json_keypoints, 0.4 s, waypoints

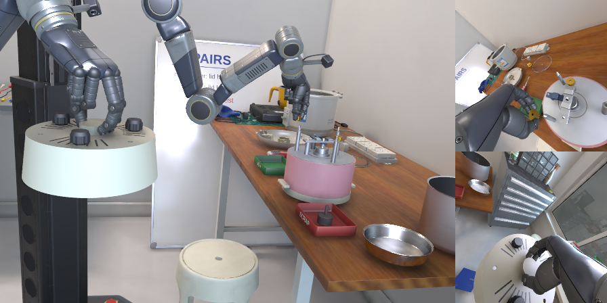R 408 -268 306, 0 0 -100, 99 15 0, 32, tips 14 24 124, 24 69 125, 6 71 125, -10 43 56, -22 42 51. L 398 469 232, 0 0 -100, 14 -99 0, 15, tips 15 -32 124, 24 -62 125, 6 -61 125, -10 -43 56, -22 -42 51. Base. Camera 927 -674 460, -53 80 -28, 81 58 9
{"right": {"points": [408.3, -267.8, 426.3, 382.6, -271.6, 306.4, 433.7, -264.1, 306.3], "thumb": [14.4, 23.5, 124.0], "index": [23.9, 69.1, 125.2], "middle": [6.0, 71.1, 125.2], "ring": [-10.0, 43.0, 55.7], "little": [-21.8, 41.6, 50.8]}, "left": {"points": [397.6, 469.0, 351.6, 400.0, 451.4, 231.7, 395.2, 485.7, 231.6], "thumb": [15.1, -31.9, 123.8], "index": [23.7, -61.7, 124.9], "middle": [6.2, -61.2, 124.8], "ring": [-10.1, -43.1, 56.0], "little": [-22.0, -41.9, 51.1]}, "base": [0.0, 0.0, 0.000]}

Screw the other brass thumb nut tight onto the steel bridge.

{"right": {"points": [408.4, -268.0, 426.4, 390.0, -270.6, 306.5, 426.2, -265.3, 306.4], "thumb": [17.4, 49.6, 115.9], "index": [21.8, 55.4, 121.3], "middle": [6.1, 57.6, 120.1], "ring": [-10.4, 42.6, 55.7], "little": [-21.1, 40.7, 51.6]}, "left": {"points": [446.2, 457.3, 343.1, 450.9, 447.8, 223.1, 441.7, 465.9, 223.0], "thumb": [15.5, -43.0, 120.7], "index": [22.5, -55.3, 123.0], "middle": [6.1, -55.6, 122.7], "ring": [-10.2, -43.4, 55.7], "little": [-21.7, -41.9, 51.2]}}
